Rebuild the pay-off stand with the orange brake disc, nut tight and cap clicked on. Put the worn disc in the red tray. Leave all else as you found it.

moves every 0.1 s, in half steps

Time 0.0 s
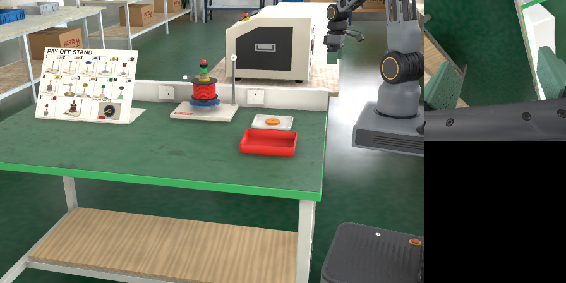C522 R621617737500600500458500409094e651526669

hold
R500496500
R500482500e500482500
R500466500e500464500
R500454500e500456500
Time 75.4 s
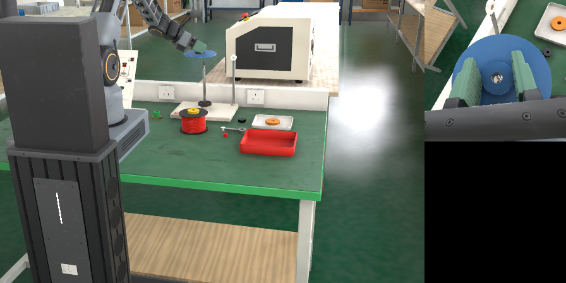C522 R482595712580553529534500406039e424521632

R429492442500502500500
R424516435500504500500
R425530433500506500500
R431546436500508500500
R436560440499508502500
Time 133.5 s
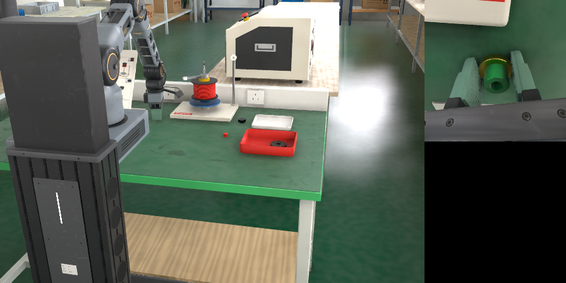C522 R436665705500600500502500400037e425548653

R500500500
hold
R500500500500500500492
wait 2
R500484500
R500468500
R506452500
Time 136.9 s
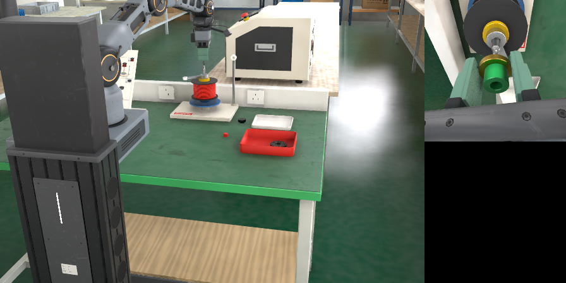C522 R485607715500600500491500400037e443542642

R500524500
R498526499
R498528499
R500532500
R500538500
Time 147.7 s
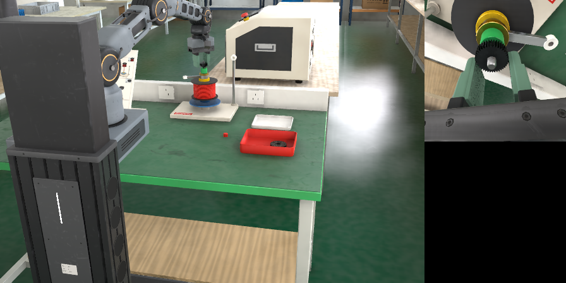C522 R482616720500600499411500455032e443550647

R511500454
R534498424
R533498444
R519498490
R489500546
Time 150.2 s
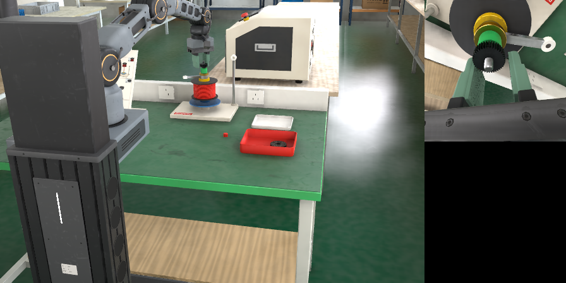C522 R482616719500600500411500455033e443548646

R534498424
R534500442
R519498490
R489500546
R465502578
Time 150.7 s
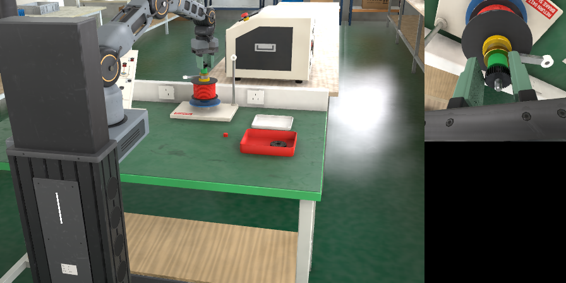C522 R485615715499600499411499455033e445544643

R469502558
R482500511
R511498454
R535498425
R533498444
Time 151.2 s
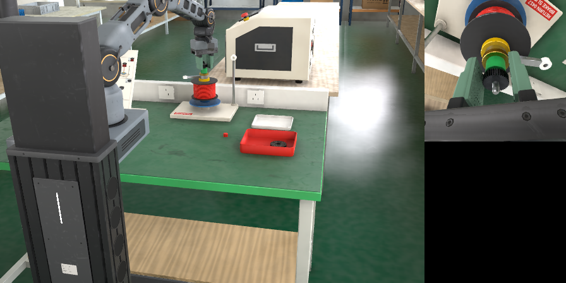C522 R486616710500600500411500455032e444542642

R519498490
R489502546
R466502576
R468502559
R484500513
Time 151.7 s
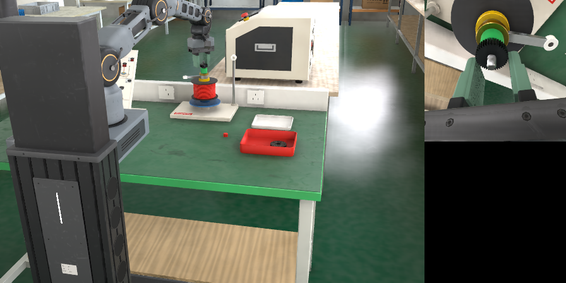C522 R482616720500600499411500455032e443550647

R511498454
R534498424
R533498444
R519498490
R491500545
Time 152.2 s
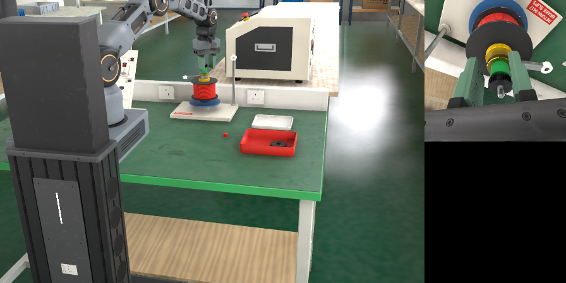C522 R487615710499600499411499455034e445541641

R466502579
R465500565
R477502520
R510500458
R535498422
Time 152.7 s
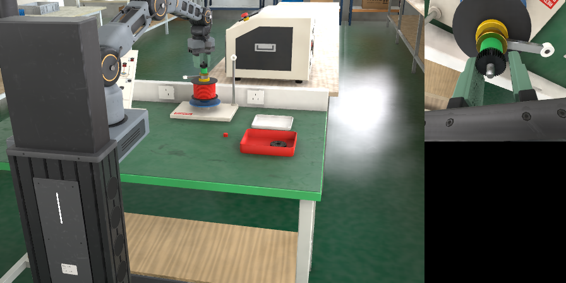C522 R484616715500600501411501454032e443545645

R536500436
R521498484
R489500546
R466500579
R465502565
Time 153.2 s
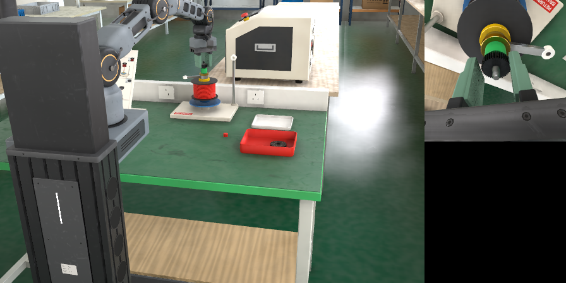C522 R483615719499600498411499454032e444548645

R478504523
R503500481
R523496464
R522500469
hold
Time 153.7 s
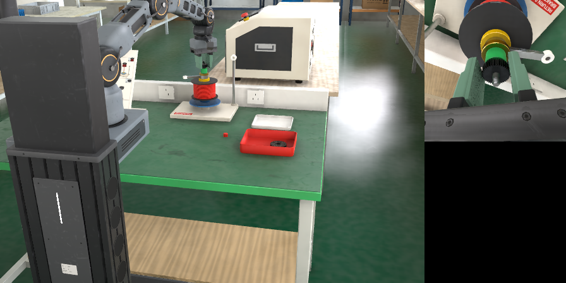C522 R485615715500600500411500455032e444545644

hold
hold
R498498499500500500468
hold
R500500500
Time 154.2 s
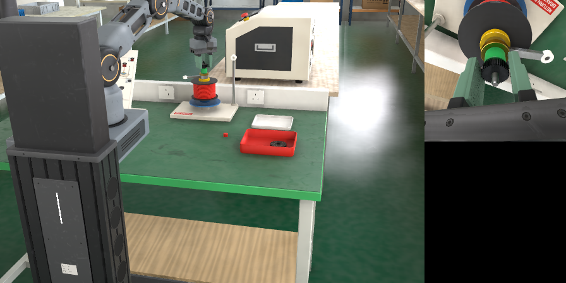C522 R484615715500600500411500455030e444544643

hold
hold
hold
R500500500500506500500
R502500501500528500500
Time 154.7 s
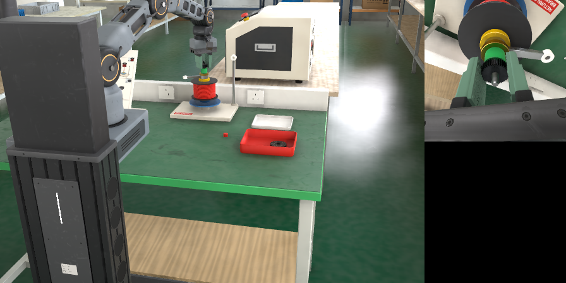C522 R484615715500600500409500458028e444544643

R502500501500554500500
R500500500500500500500
hold
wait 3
R500500500500498500518
hold
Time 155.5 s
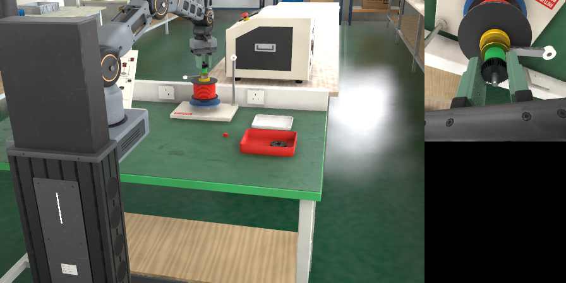C522 R484615715500600500407500463028e444544643

hold
hold
hold
hold
hold
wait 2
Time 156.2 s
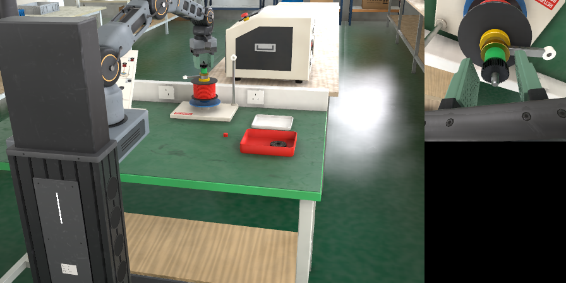C522 R484615715500600500407500462046e444544643

R500476500
R501454498500500500487
R505454485
R508472470500504500500
R516506451500508500500
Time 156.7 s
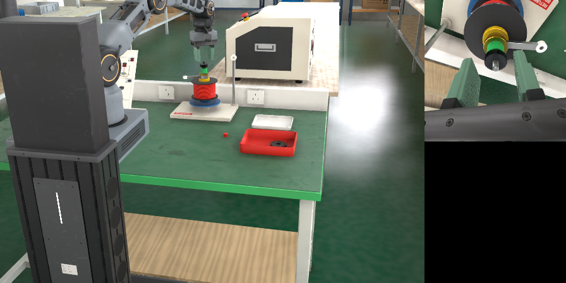C522 R485607712500600500407500463039e443539640

R522538434500508500500
R524554426500508500500
R524558423500510500500
R522560422500510500500
R524560423498510499500
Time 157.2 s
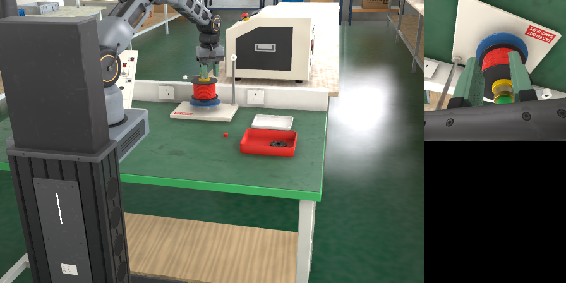C522 R491621692500600500404500472033e446531632

R524558423498510499500
R521558423500510500500
R521560423500510500500
R524562423500510500500
R524562423499510502500
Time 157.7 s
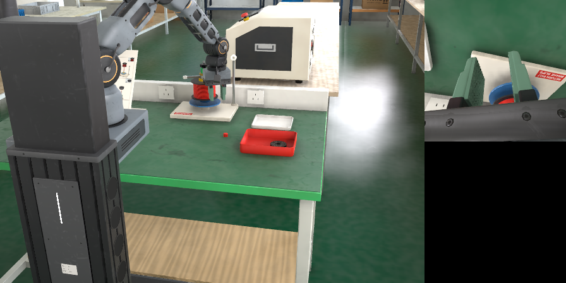C522 R498638671500600500402500481033e453531626

R521560423500510500500
R520560425498510499500
R520558428498510499500
R517546441500508500500
R512534455500506500500
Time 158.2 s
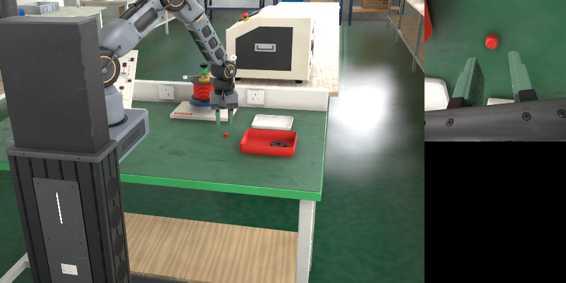C522 R503653651500600500401500490033e462536621

R507518477
hold
hold
hold
hold
R501518508
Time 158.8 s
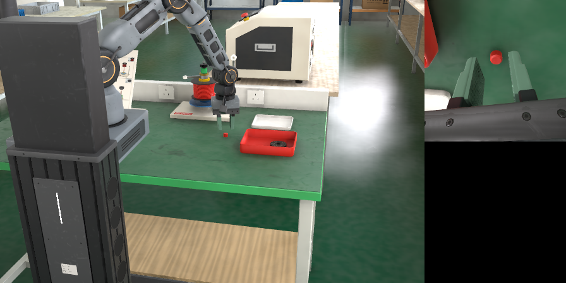C522 R504656648500600500400500491033e463537620

R500534516
R500540513
R500534506500500500467
R499522502
R499510502
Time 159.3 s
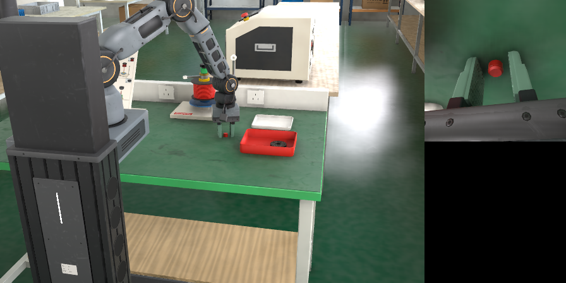C522 R504664651500600500400500491033e466544623

hold
hold
hold
hold
hold
hold
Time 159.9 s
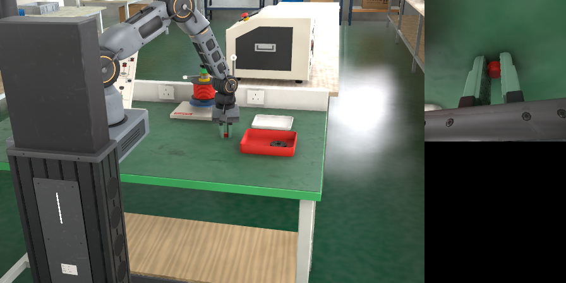C522 R504665651500600500400500491016e466544623

R500476500
R496450505
R487432515
R475424529
R468422544
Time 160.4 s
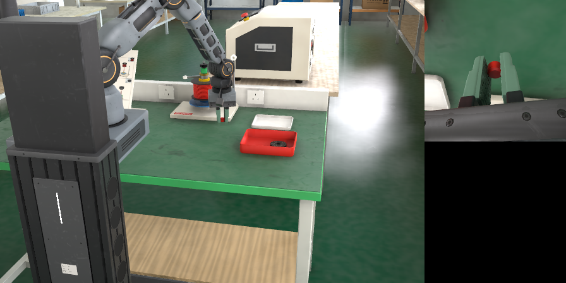C522 R500649655500600500400500491016e460534622

R464422554
R465424559
R468428565
R471432570
R474434573
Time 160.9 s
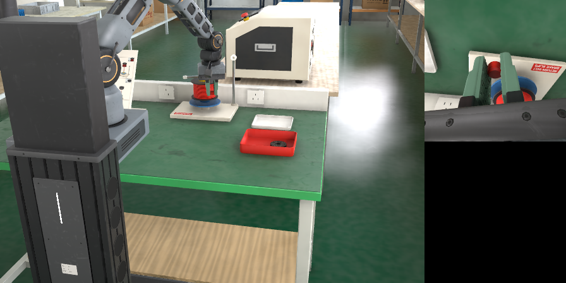C522 R491628673500600500400500491016e448525624

R476436577
R479440580
R484444584
R486448588
R489450590
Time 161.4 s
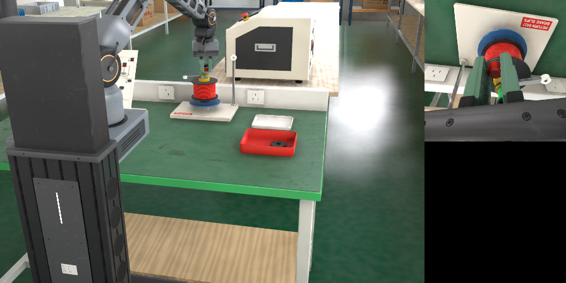C522 R486612696500600499400500491016e443528631

R490454589
R492458583
R493466576
R495492551
R498514527
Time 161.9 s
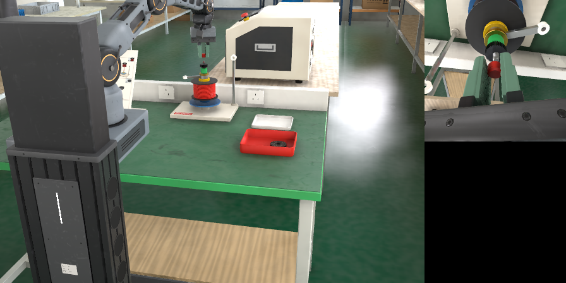C522 R485605714500600499400500491016e443541641

R499514510
hold
hold
hold
R500508497
R501516496
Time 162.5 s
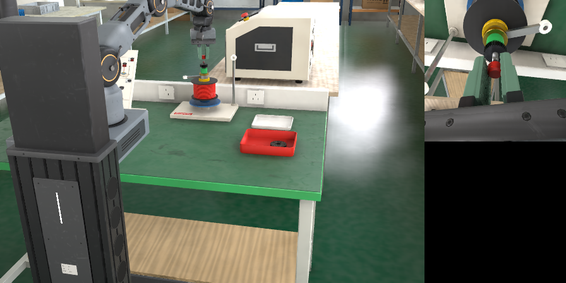C522 R484607715500600500400500491016e443542642

R501520498
R500520500
R500520500
R501522498
hold
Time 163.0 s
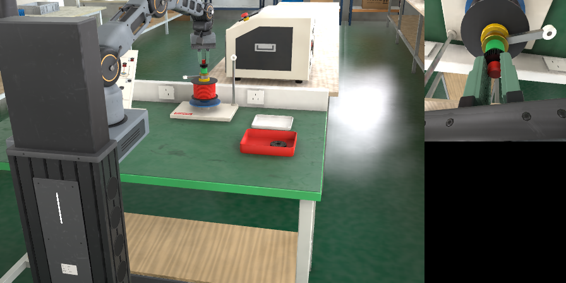C522 R484611715500600500400500491016e444543643

hold
R500506497
R500502497499500502517
hold
R500500497500500500500
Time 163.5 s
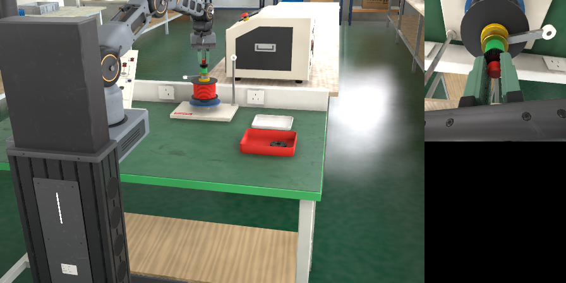C522 R484611715500600500400500491016e444543643

hold
R501500498
hold
hold
hold
R500476500
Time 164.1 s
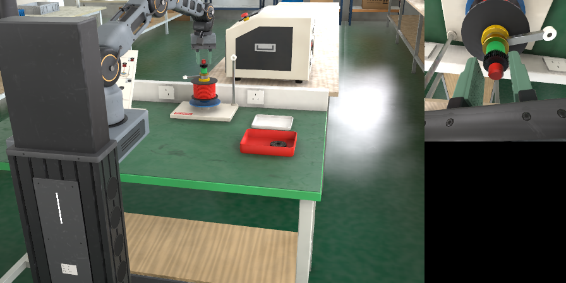C522 R485611715500600500400500491033e444543643

R498454499500500500540
R490440484500500500540
R480438467500500500540
R469450444500500500540
R459466428500500500540
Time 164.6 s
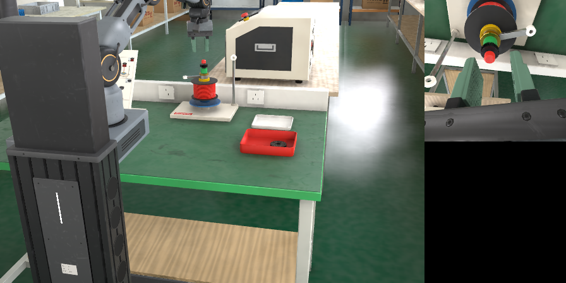C522 R481597708500600500400500491041e439530635

R455474420500500500540
R456476423499500502540
R464480438499500502535
R475486455
R487494475
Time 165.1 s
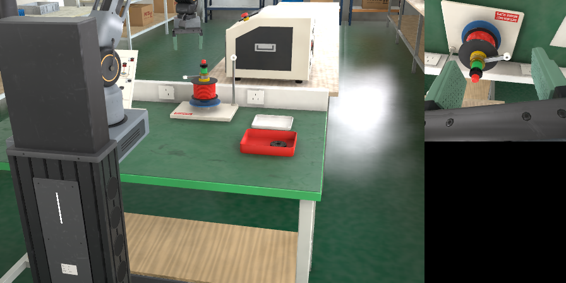C522 R470591690500600501400500491086e430514619

hold
hold
hold
hold
hold
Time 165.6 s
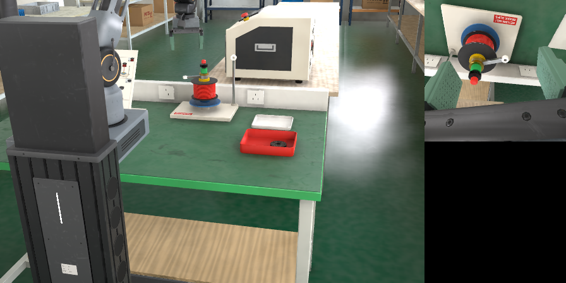C522 R470591689500600500400500491094e430513619

hold
hold
hold
hold
hold
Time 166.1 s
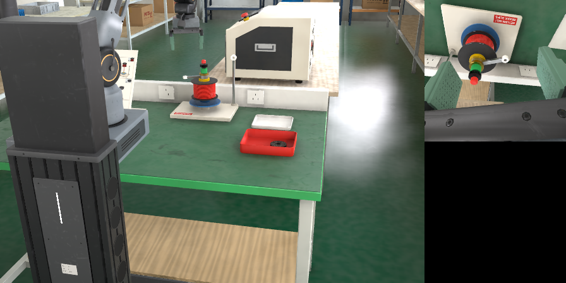C522 R470591689500600500400500491094e430513619

done
